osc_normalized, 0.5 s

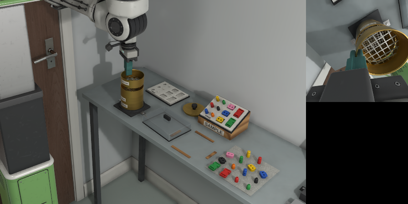R 510 274 161, 0 0 -100, -16 -99 0, 3. Base. Camera -380 -1149 1076, 50 68 -54, 82 -57 4

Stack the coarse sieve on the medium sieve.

[-0.004, -0.002, -0.067, 0.000, 0.000, 0.000, 1.00, 0.000, 0.000, 0.000]
